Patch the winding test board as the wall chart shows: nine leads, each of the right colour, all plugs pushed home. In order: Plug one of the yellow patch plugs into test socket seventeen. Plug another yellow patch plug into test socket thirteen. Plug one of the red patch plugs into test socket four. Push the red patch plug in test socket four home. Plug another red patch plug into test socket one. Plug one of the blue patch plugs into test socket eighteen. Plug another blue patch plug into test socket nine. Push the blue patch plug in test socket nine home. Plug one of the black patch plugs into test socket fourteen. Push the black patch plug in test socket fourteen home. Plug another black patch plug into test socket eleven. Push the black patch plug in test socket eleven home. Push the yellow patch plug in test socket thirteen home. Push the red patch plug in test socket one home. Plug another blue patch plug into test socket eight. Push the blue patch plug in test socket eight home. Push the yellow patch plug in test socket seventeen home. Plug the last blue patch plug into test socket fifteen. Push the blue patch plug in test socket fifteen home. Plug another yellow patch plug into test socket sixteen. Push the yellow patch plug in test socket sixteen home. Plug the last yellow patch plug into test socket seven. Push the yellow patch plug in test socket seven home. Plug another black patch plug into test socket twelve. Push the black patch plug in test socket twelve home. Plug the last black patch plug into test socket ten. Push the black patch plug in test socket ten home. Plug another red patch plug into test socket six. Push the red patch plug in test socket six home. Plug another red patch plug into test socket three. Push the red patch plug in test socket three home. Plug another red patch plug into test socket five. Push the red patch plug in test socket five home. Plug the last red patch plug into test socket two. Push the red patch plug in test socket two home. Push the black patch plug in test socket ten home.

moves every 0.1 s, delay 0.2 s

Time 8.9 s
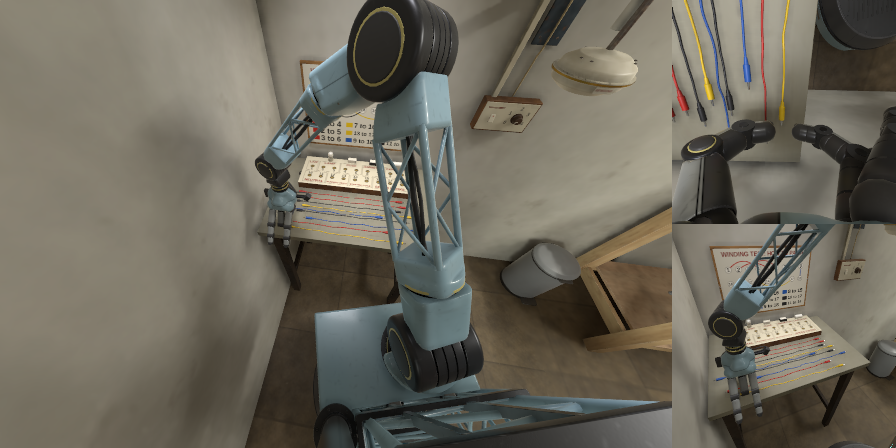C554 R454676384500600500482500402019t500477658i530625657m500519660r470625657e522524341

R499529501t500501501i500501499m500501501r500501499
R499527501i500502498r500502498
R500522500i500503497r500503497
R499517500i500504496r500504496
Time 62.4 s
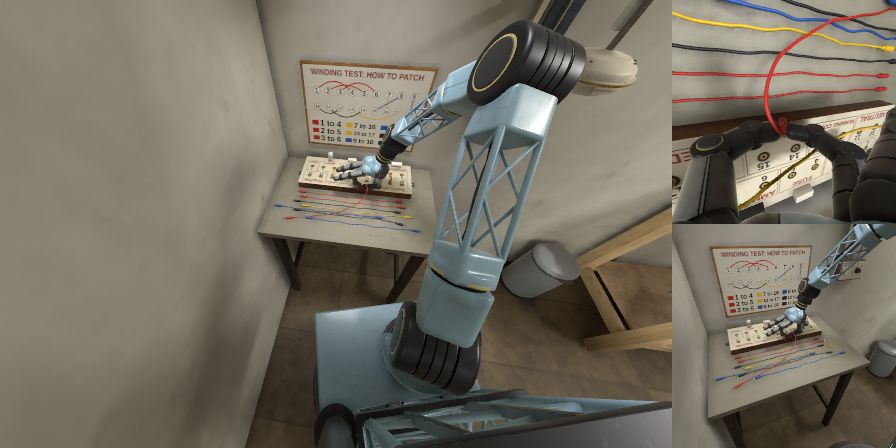C554 R529679433462592506409461514003t500485659i530627655m500511661r470626656e575533350

R497475487498488500500
R490470489496477501500
R484470495494468502500
R479471500492462503500
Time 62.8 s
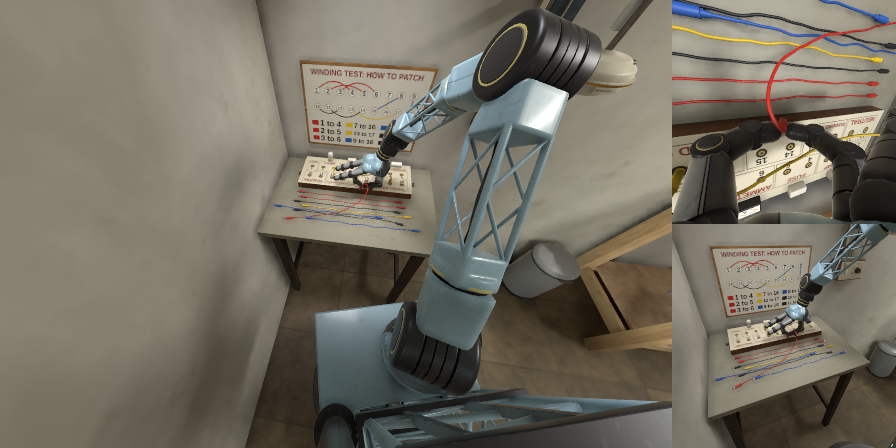C554 R529671429462592500408462503003t500485659i530627655m500511661r470626656e575529345

R474474507492458502500e486527532
R472476513494455501500e476532537
R468481520496453500500
R465486527498451499500
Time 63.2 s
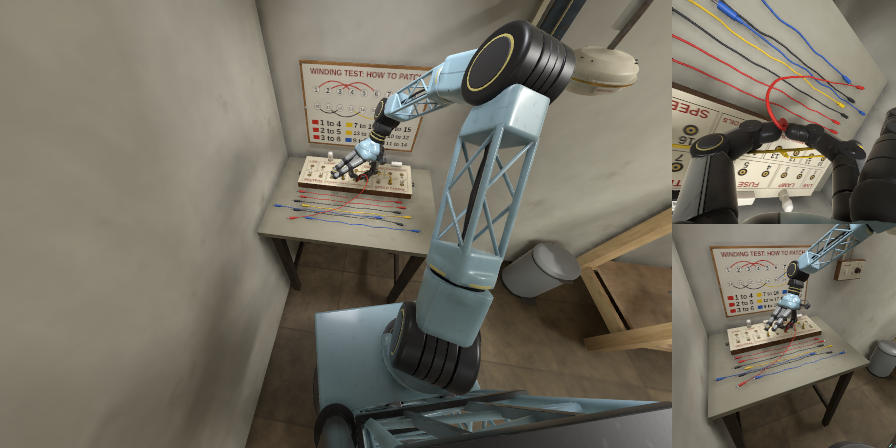C554 R521661430470591471418460460003t500485659i530627655m500511661r470594678e569539357

R461488532501450498500
R457489535503449496500
R463494539507453492500
R474501542510461489500r500515494
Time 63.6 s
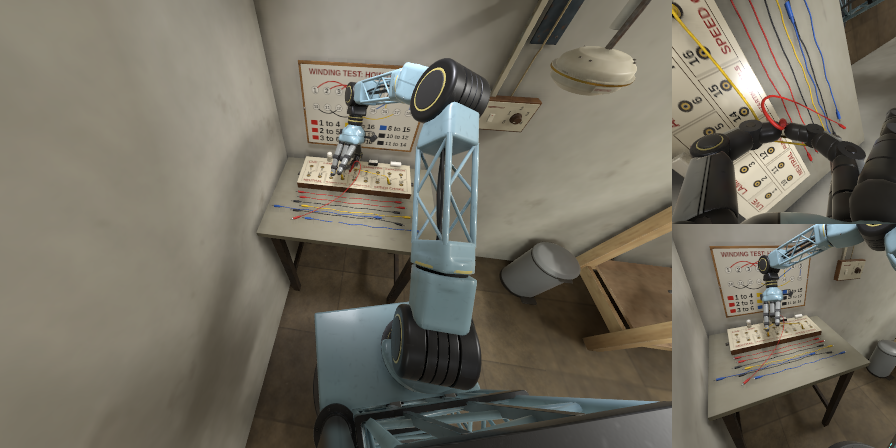C554 R510657447505591460462464414000t500489656i530627655m500506658r470580684e549558372

R487510538513475488500r500515493
R496523532516489489500r500510495
R503527523516497493500r500506497
R504523513512500497500r500505497
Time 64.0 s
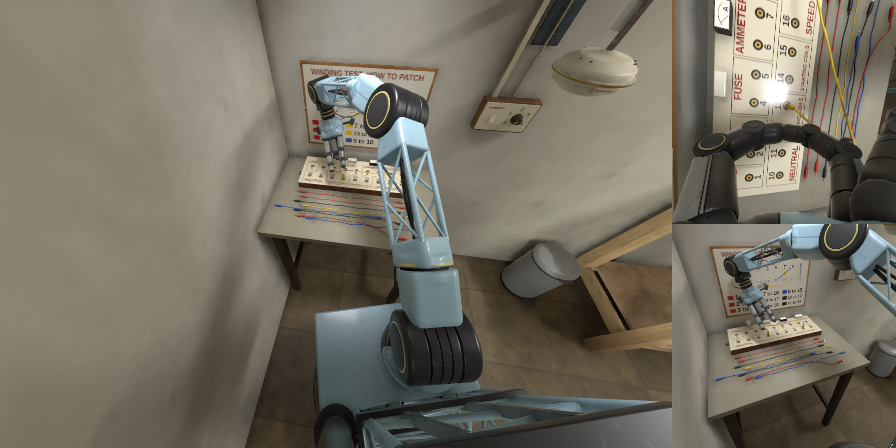C554 R505663464534593484494485401000t500489656i530627655m500506658r470598676e532565376

R502513505507500500500r500507495
Rr500507495
Rr500509494
R499500500501500500500r500512491
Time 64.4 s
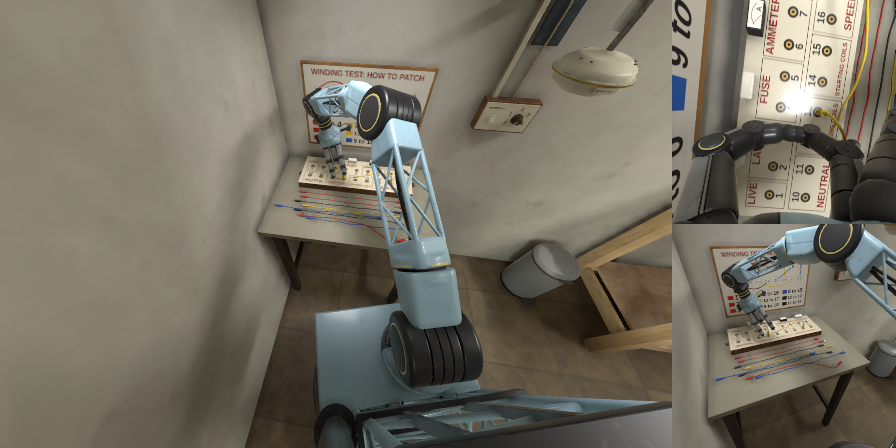C554 R506669468536593494494496400000t500489656i530627655m500506657r470606671e531564375

R499500500r500512491
Rr500511491
Rr500510492
hold
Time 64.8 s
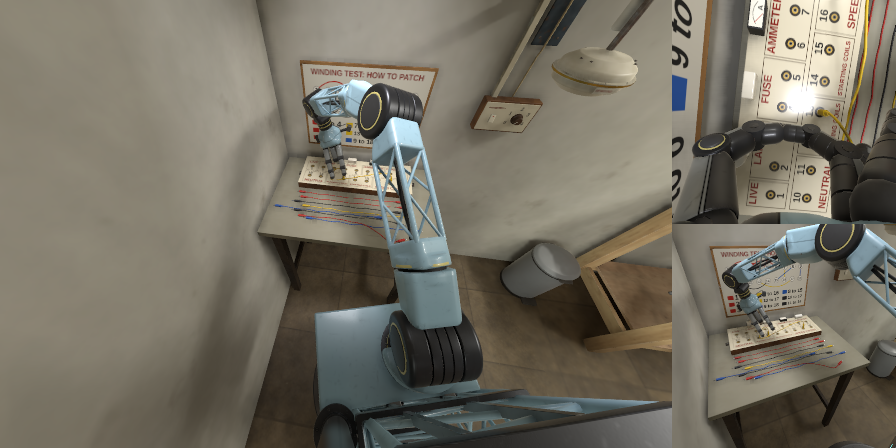C554 R506669468536593495494497400000t500489656i530627655m500506658r470618662e531564375

hold
hold
R500500500
hold
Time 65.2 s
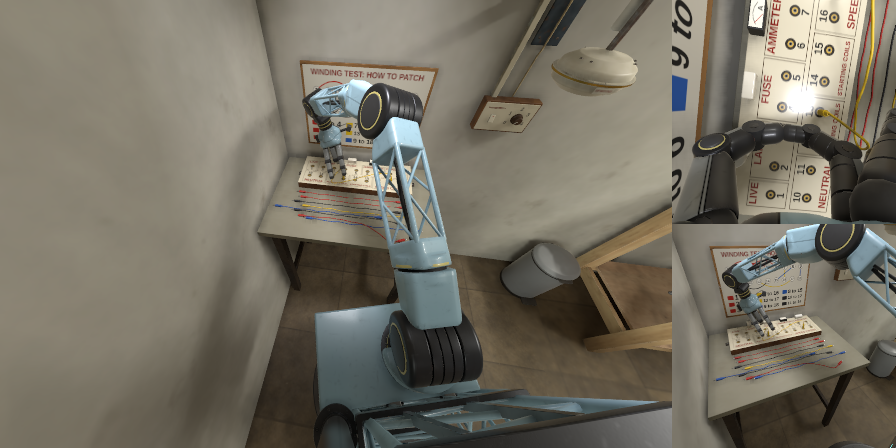C554 R506669468536593495494497400000t500489656i530627655m500506658r470626656e531564375

R500495499t500495502i500498502m500508503r500499501
R499486496t500491502m500513503
R501475490500502500500t500487502m500516502
R503465483500506501500t500490501
R511468473500516502500
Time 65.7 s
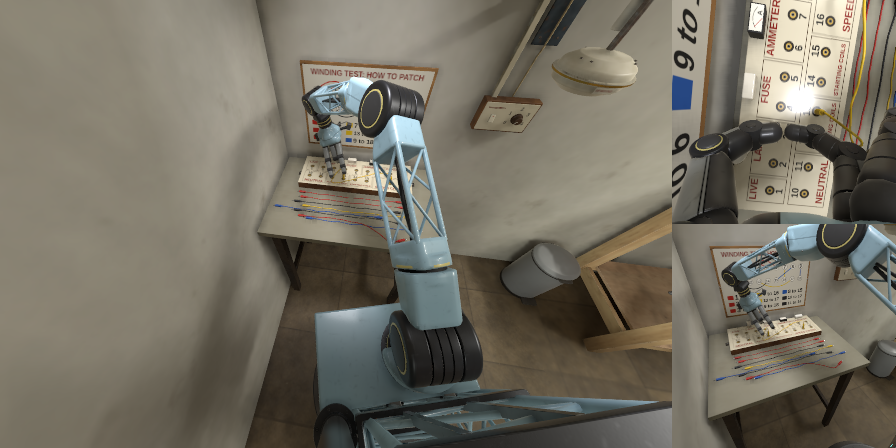C554 R506663466536593495493497400011t500482657i530625657m500516660r470625657e532559373

R522482461500530504500t500498500m500501500
R530494454500539505500
R533496451501543506500
R532496449502544506500t500501500m500499500
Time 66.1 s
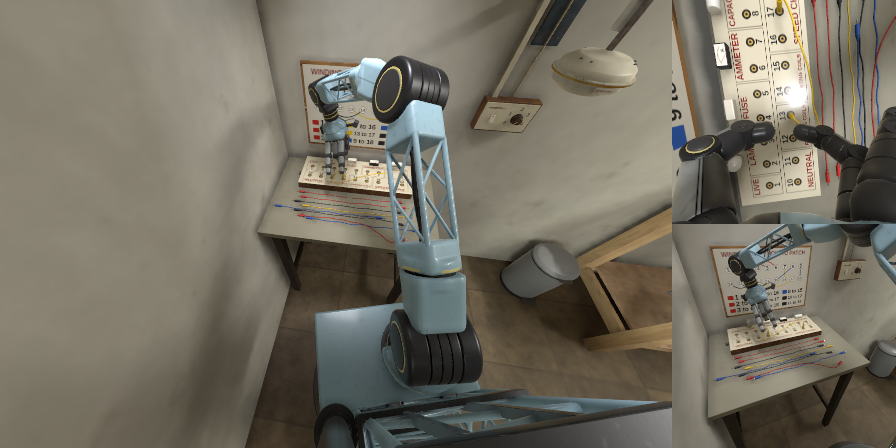C554 R515655448525595482448498414022t500476658i530625657m500521660r470625657e541545364

R533497449502544505500
R533497450503543505500
R533497450503543504500
R533496449504544503500
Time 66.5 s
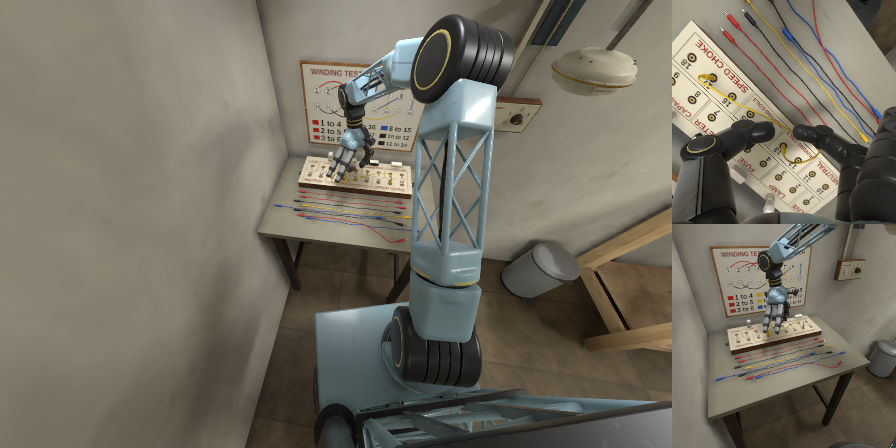C554 R529653426505598479407497463021t500477657i530625657m500521660r470625657e553527348

R533497450505544502500
R534497450505543501500
R533497450505543501500
R533497450505543500500
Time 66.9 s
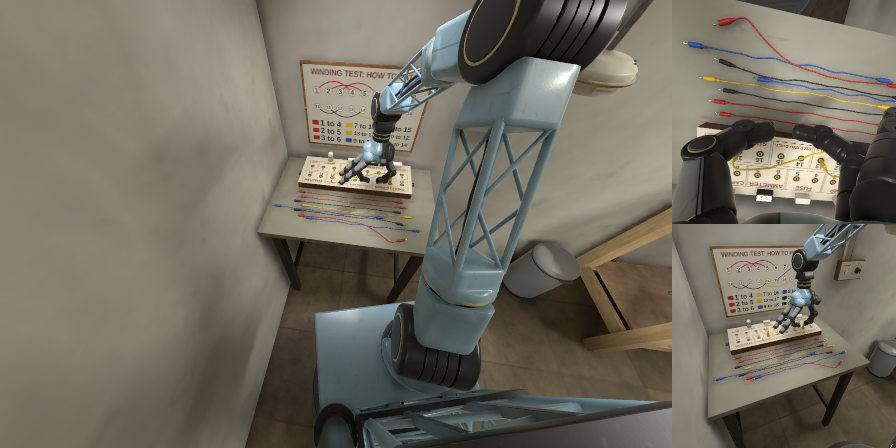C554 R543652404492599488404495528020t500477657i530625657m500521660r470625657e558512326

R533496449505542498500
R533497450504542497500
R533498450503542496500
R530511455502538496500
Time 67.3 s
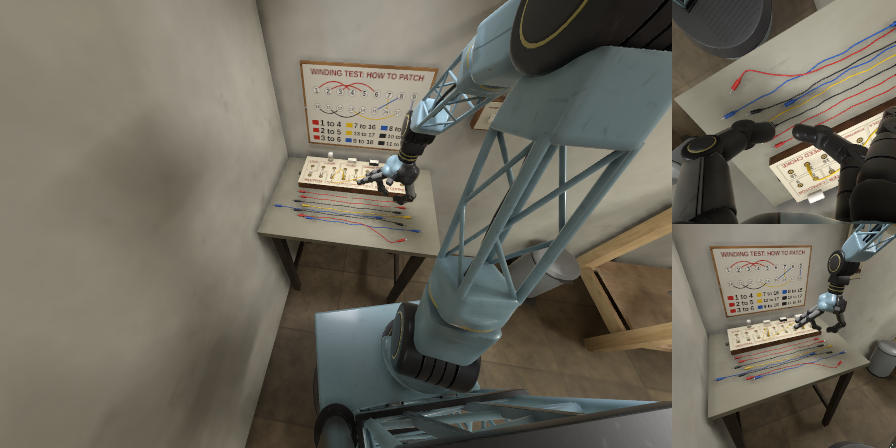C554 R555651386491600501435493575020t500477657i530625657m500521660r470625657e556501302

R525531462502532496500
R517546475501522497500
R509549488500511498500
R503543496
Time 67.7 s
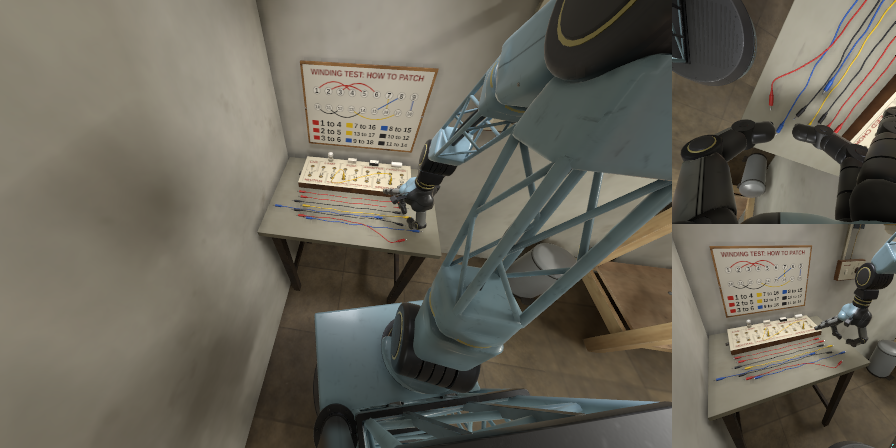C554 R567665369498600508480492598020t500477657i530625657m500520660r470625657e555499297

R500532499
R499518500
R499507500
hold
